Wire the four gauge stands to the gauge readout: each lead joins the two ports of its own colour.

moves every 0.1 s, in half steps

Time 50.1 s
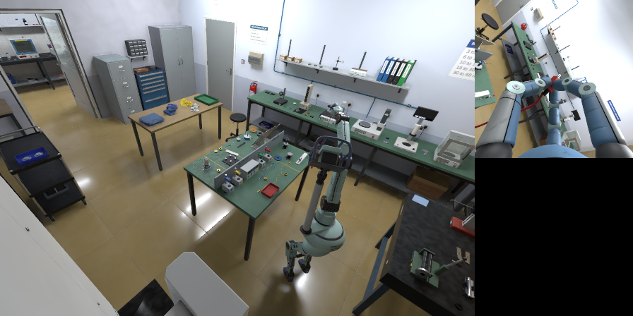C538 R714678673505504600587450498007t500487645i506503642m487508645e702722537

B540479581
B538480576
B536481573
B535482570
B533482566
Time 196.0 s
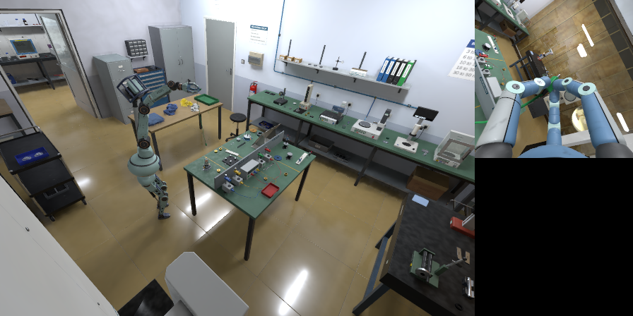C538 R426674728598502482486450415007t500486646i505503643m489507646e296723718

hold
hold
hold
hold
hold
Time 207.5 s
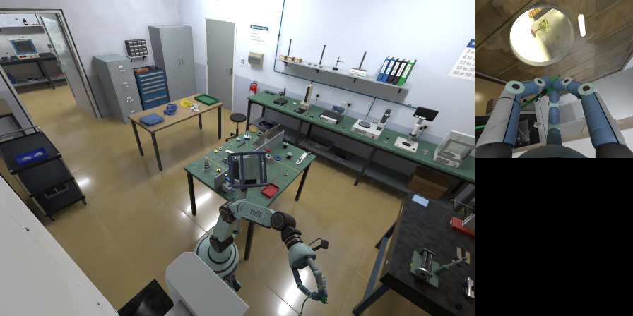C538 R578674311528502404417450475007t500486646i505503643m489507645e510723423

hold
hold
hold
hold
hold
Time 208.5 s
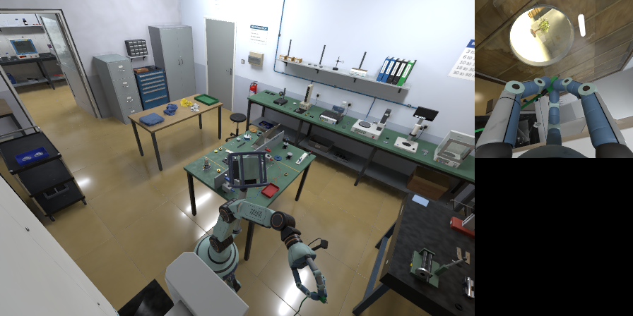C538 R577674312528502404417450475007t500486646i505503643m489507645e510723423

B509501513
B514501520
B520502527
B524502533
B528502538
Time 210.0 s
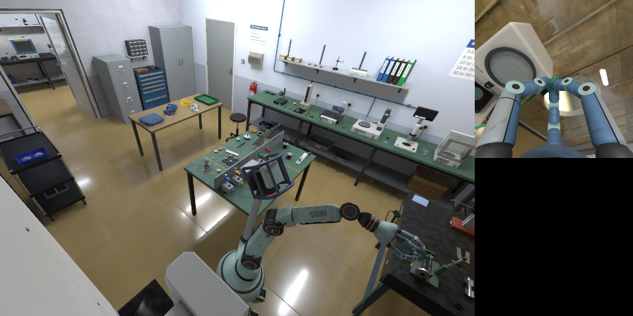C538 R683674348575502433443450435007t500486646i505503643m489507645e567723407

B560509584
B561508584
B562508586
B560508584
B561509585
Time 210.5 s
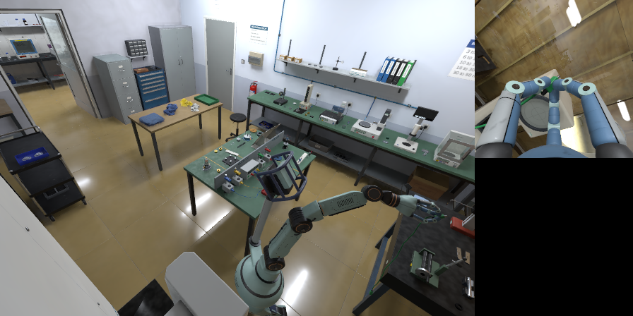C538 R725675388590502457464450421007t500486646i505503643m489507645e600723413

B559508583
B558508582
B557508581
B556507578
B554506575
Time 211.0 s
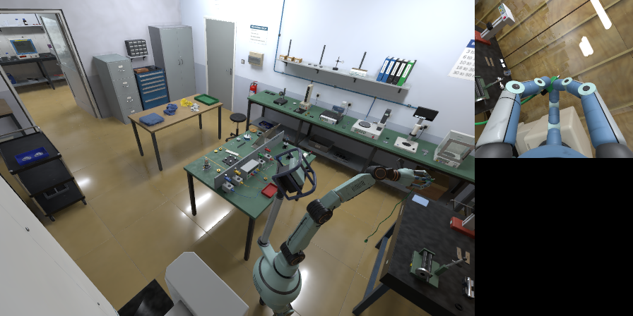C538 R757674449599502490492450414007t500486646i505503643m489507645e629723428

B550506570
B547506566
B543505561
B541504557
B536504550
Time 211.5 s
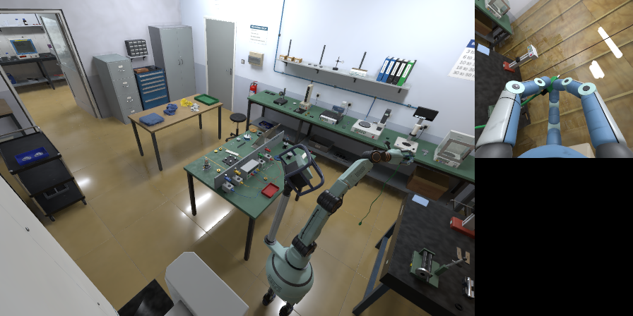C538 R767675497599502514513450415007t500486646i505503643m489507645e648723446

B533503546
B529503540
B524502533
B519502527
B515501521
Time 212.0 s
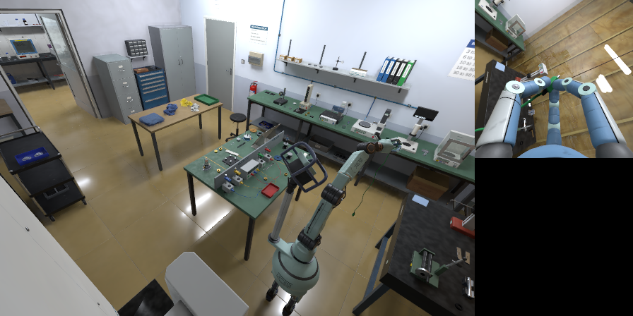C538 R768675526596502528525450417007t500486646i505503643m489507645e656723458

B510500514
B505500506
hold
hold
hold
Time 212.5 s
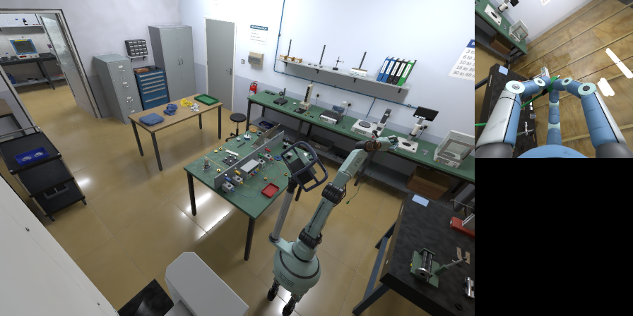C538 R767674531595502531528450418007t500486646i505503643m489507645e658723461

hold
hold
hold
hold
hold
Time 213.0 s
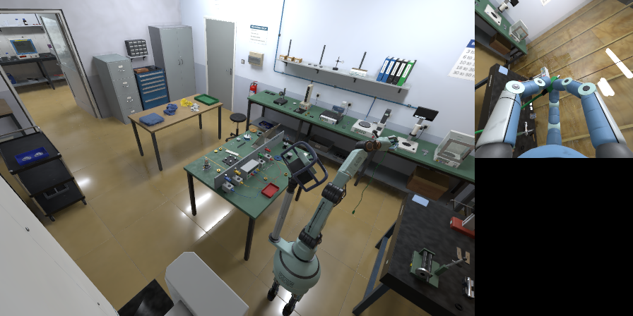C538 R767674531595502531528450418007t500486646i505503643m489507645e658723461

hold
B501499501
B503498506
B507496513
B512493520
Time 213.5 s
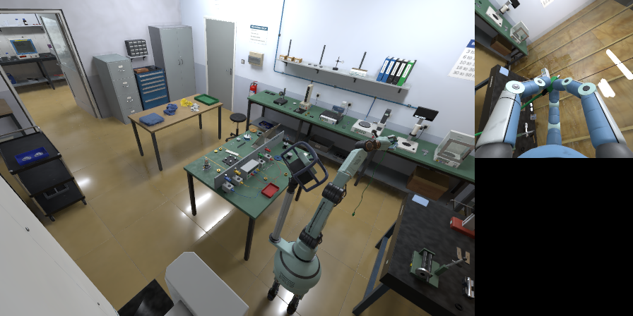C538 R767674534595502533529450419007t500486646i505503643m489507645e659723461

B516490527
B520488533
B523487539
B526485545
B530483552
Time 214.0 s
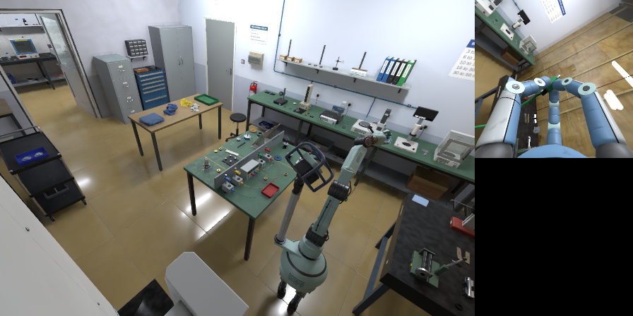C538 R767674553589502545540450423007t500486646i505503643m489507645e670723467

B533482556
B537481561
B539479565
B542477571
B544476574
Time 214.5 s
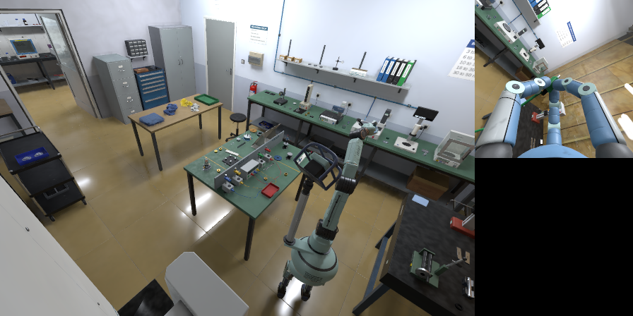C538 R760674588576502564556450435007t500486646i505503643m489507645e686723481

B546476576
B548475580
B550474583
B550474582
B550474583
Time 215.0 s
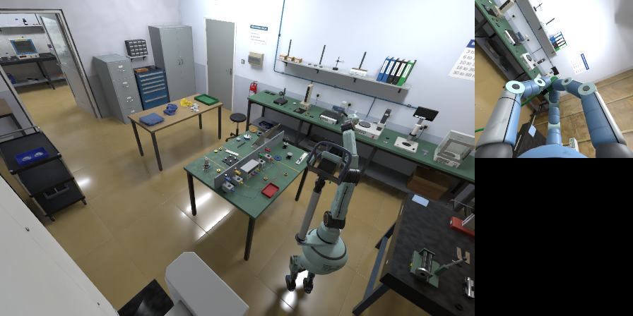C538 R743674624556502583572450452007t500486646i505503643m489507645e701723504

B550474585
B550474584
B550474583
B550475582
B549475581
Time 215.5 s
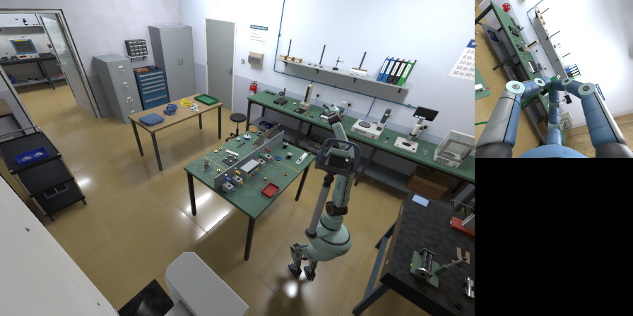C538 R712674659528502596583450477007t500486646i505503643m489507645e709723532

B547475579
B545476575
B543477573
B542478571
B539479565
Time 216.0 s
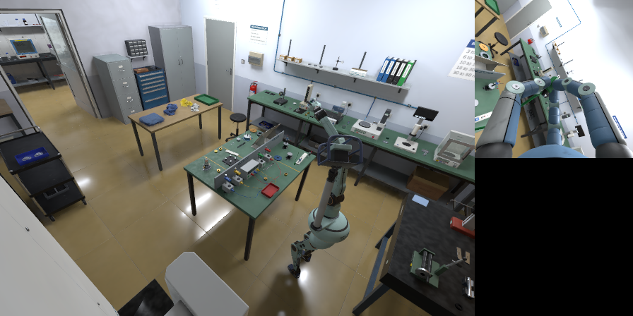C538 R671674682497502600586450504007t500486646i505503643m489507645e708723557

B536480561
B533482556
B529484549
B526485544
B522487538
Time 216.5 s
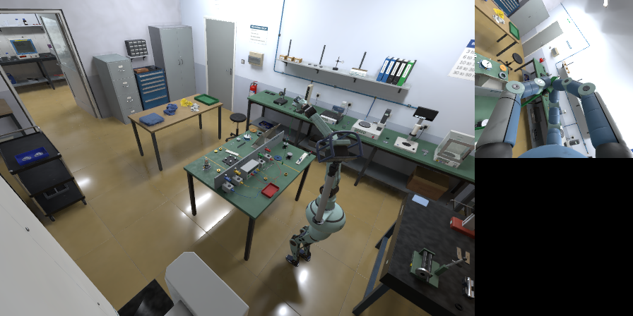C538 R643674689478502598584450520007t500486646i505503643m489507645e703723575

B519489532
B514492524
B510494518
B506496512
B503498505
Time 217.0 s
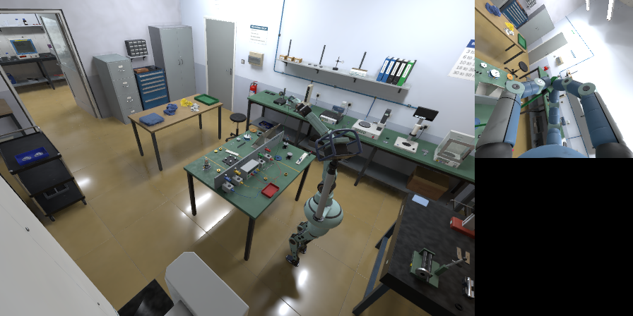C538 R629674691468502595582450528007t500486646i505503643m489507645e700723582

hold
hold
hold
hold
hold
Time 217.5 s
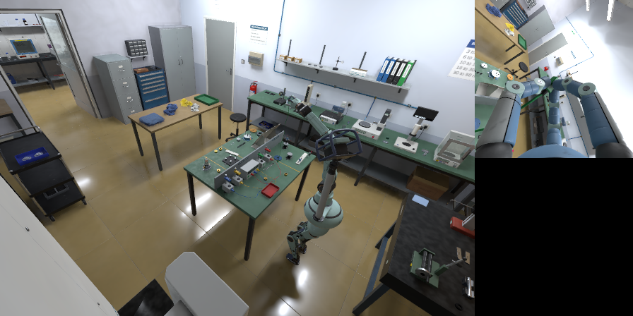C538 R628674690468502595582450529007t500486646i505503643m489507645e700723582

hold
hold
hold
hold
hold
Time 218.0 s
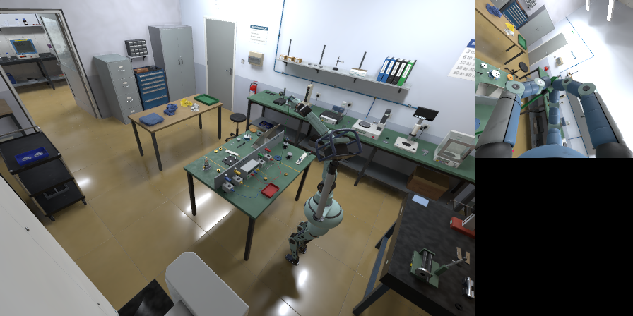C538 R628674691468502595581450529007t500486646i505503643m489507645e700723582

hold
hold
hold
hold
hold
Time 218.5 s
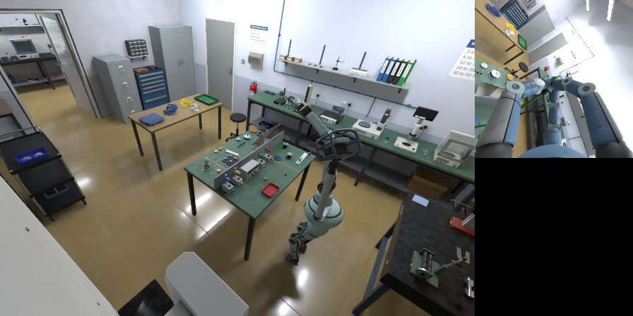C538 R628674691468502595581450529007t500486646i505503643m489507645e700723582

hold
hold
hold
hold
hold
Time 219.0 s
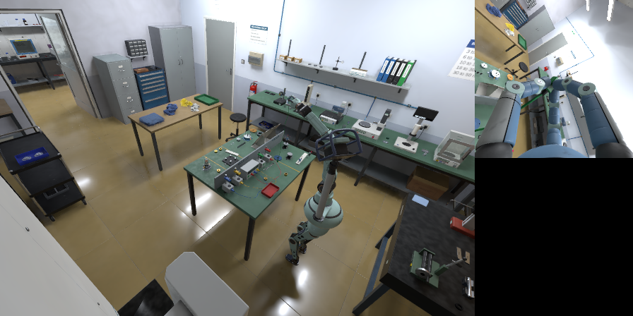C538 R628674691468502595581450529007t500486646i505503643m489507645e700723582

hold
hold
hold
hold
hold
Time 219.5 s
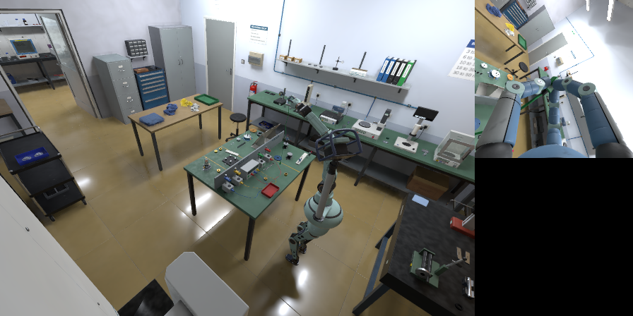C538 R628674691468502595581450529007t500486646i505503643m489507645e700723582

hold
hold
hold
hold
hold
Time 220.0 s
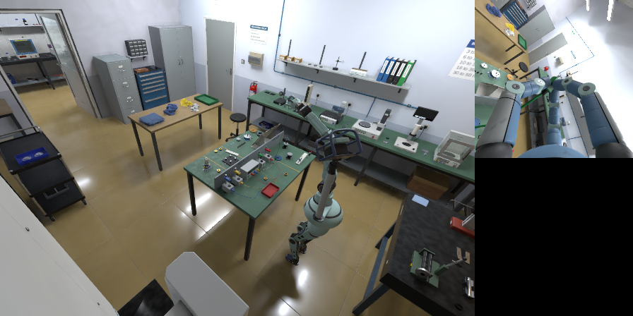C538 R628674691468502595581450529007t500486646i505503643m489507645e700723582

hold
hold
hold
hold
hold
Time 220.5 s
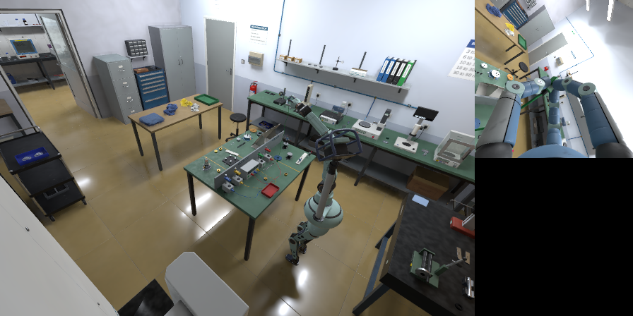C538 R628674691468502595581450529007t500486646i505503643m489507645e700723582

hold
hold
hold
hold
hold
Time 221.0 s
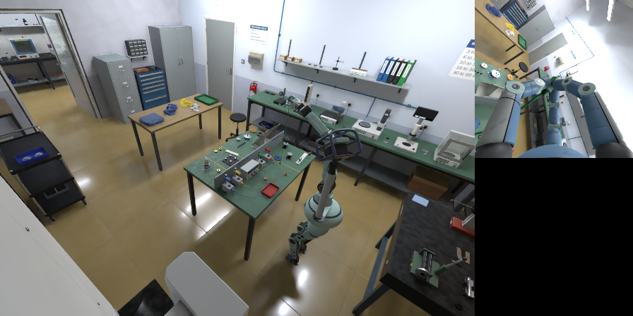C538 R628674691468502595581450529007t500486646i505503643m489507645e700723582

hold
hold
hold
hold
hold
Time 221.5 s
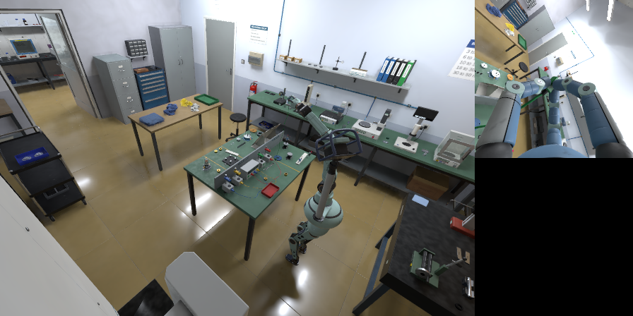C538 R628674691468502595581450529007t500486646i505503643m489507645e700723582

hold
hold
hold
hold
hold
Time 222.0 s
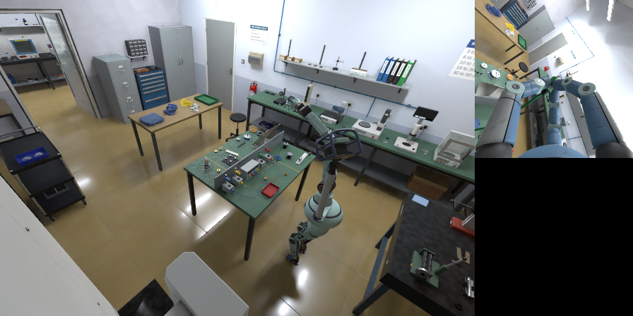C538 R628674691468502595581450529007t500486646i505503643m489507645e700723582

hold
hold
hold
hold
hold
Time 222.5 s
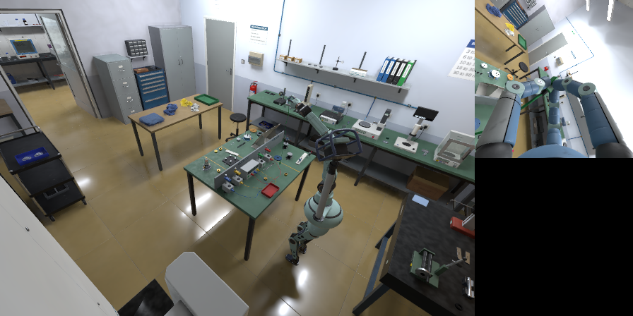C538 R628674691468502595581450529007t500486646i505503643m489507645e700723582

hold
hold
hold
hold
hold
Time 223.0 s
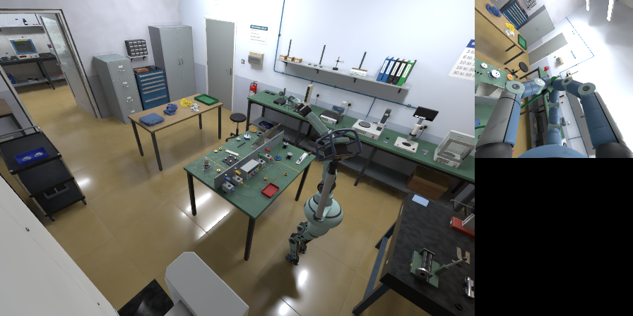C538 R628674691468502595581450529007t500486646i505503643m489507645e700723582

hold
hold
hold
hold
hold
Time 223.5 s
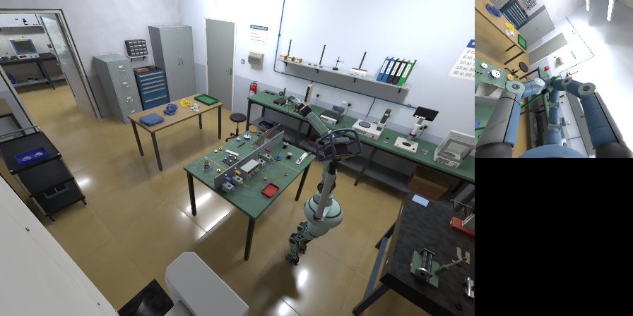C538 R628674691468502595581450529007t500486646i505503643m489507645e700723582

hold
hold
hold
hold
hold
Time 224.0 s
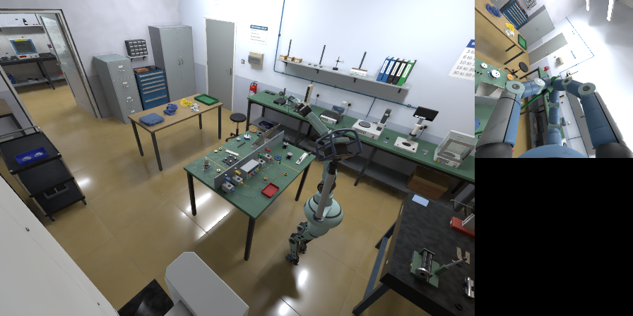C538 R628674691468502595581450529007t500486646i505503643m489507645e700723582

hold
hold
hold
hold
hold
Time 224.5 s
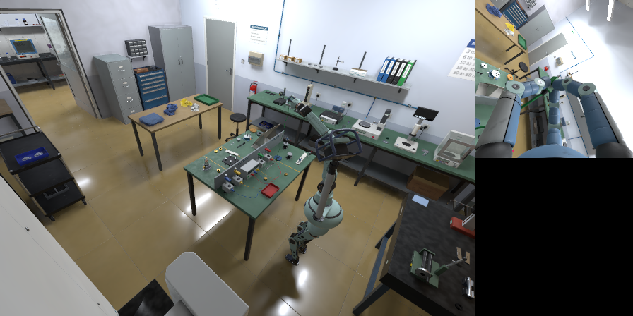C538 R628674691468502595581450529007t500486646i505503643m489507645e700723582

hold
hold
hold
hold
hold
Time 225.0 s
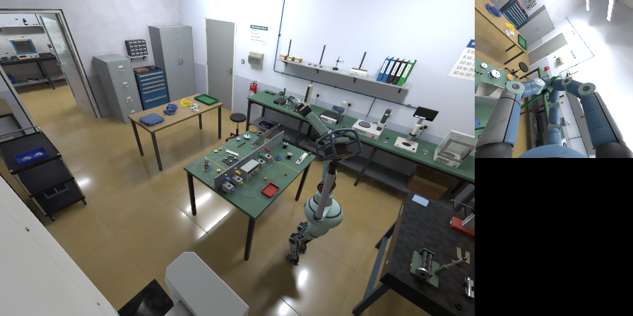C538 R628674691468502595581450529007t500486646i505503643m489507645e700723582

hold
hold
hold
hold
hold
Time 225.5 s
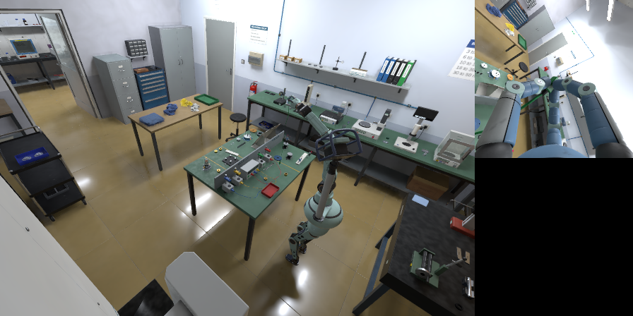C538 R628674691468502595581450529007t500486646i505503643m489507645e700723582

hold
hold
hold
hold
hold
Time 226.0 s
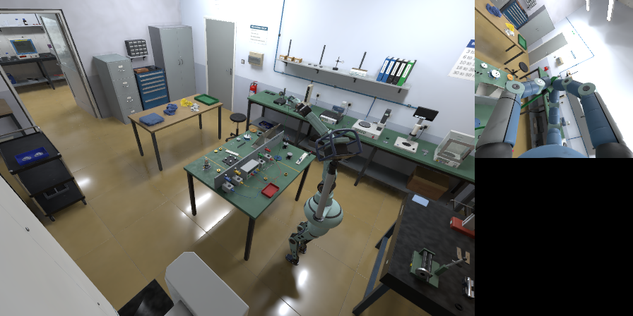C538 R628674691468502595581450529007t500486646i505503643m489507645e700723582

hold
hold
hold
hold
hold
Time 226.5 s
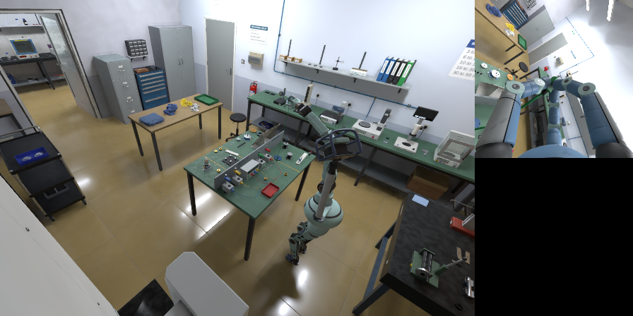C538 R628674691468502595581450529007t500486646i505503643m489507645e700723582

hold
hold
hold
hold
hold
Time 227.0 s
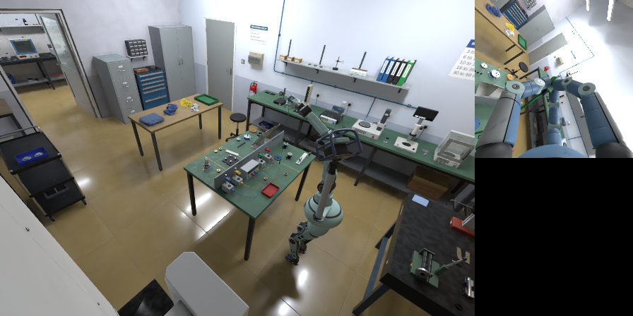C538 R628674691468502595581450529007t500486646i505503643m489507645e700723582

hold
hold
hold
hold
hold
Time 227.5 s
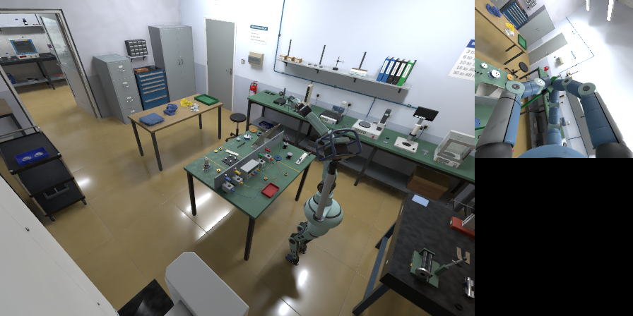C538 R628674691468502595581450529007t500486646i505503643m489507645e700723582

hold
hold
hold
hold
hold
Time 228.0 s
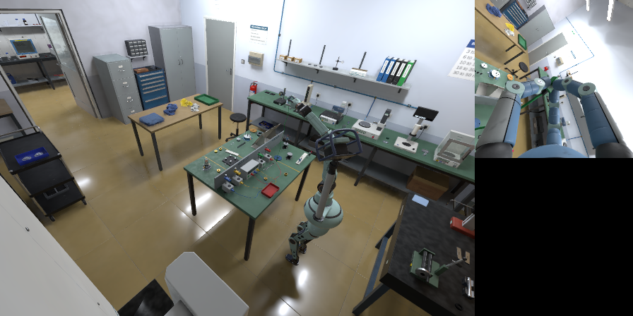C538 R628674691468502595581450529007t500486646i505503643m489507645e700723582

hold
hold
hold
hold
hold
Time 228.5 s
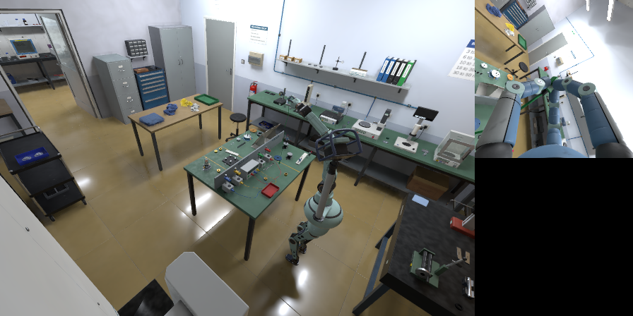C538 R628674691468502595581450529007t500486646i505503643m489507645e700723582

Rt500505498m506492496
hold
hold
hold
hold
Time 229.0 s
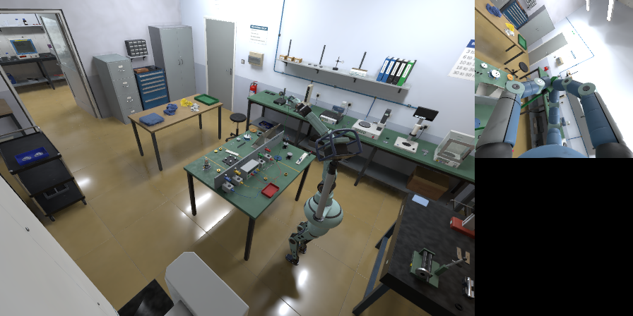C538 R628674691468502595581450529007t500485646i505503643m489507645e700723582

hold
hold
hold
hold
hold
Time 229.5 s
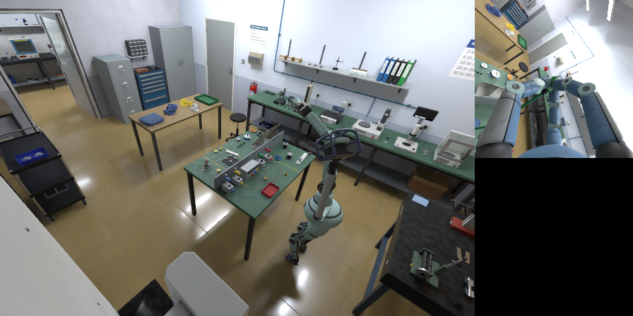C538 R628674691468502595581450529007t500485646i505503643m489507645e700723582

hold
hold
hold
hold
hold
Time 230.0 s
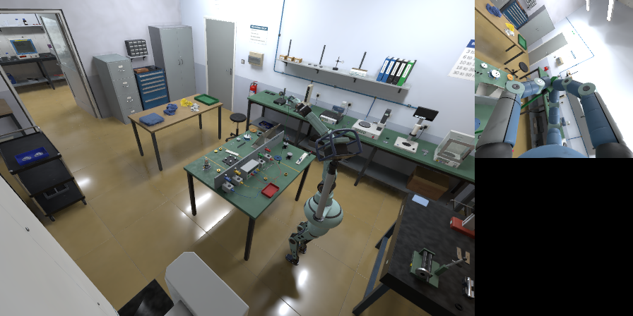C538 R628674691468502595581450529007t500485646i505503643m489507645e700723582

hold
hold
hold
hold
hold
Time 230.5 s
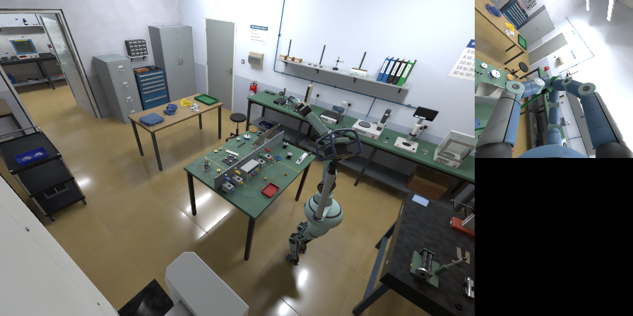C538 R628674691468502595581450529007t500485646i505503643m489507645e700723582

hold
hold
Rm504492496
hold
hold
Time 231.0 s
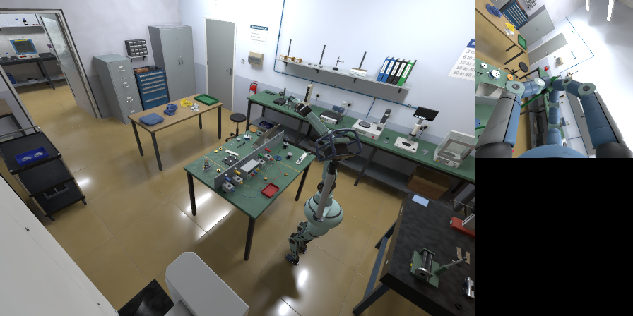C538 R628674691468502595581450529007t500485646i505503643m489507645e700723582

hold
hold
hold
hold
hold
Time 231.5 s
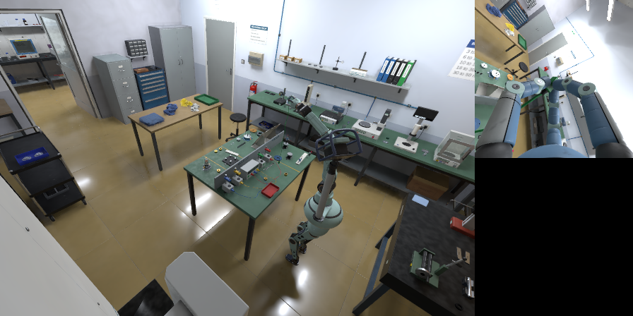C538 R628674691468502595581450529007t500485646i505503643m488507645e700723582

hold
hold
hold
hold
hold
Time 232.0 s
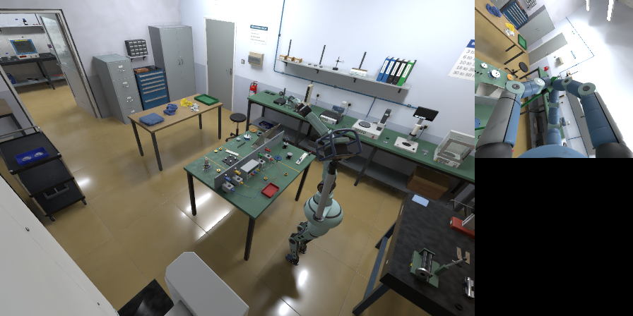C538 R628674691468502595581450529007t500485646i505503643m488507645e700723582

hold
hold
hold
hold
hold
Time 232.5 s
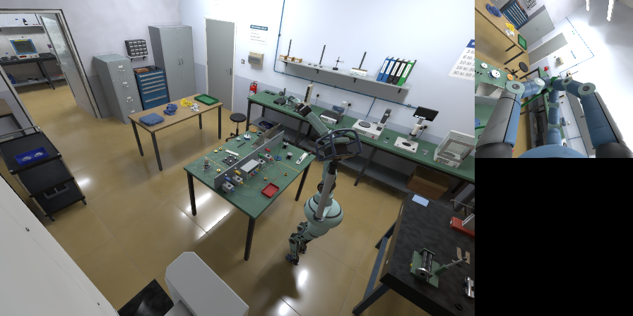C538 R628674691468502595581450529007t500485646i505503643m488507645e700723582

hold
hold
hold
hold
hold
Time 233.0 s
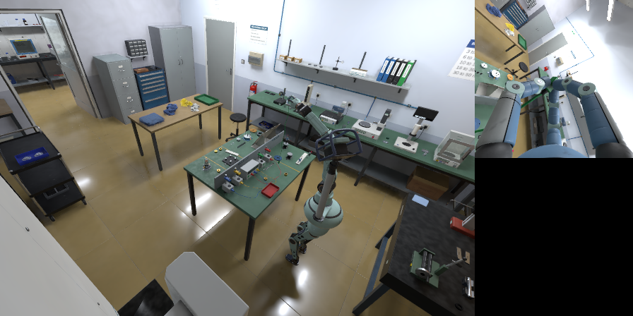C538 R628674691468502595581450529007t500485646i505503643m488507645e700723582

hold
Rt500506497m504493497
hold
hold
hold
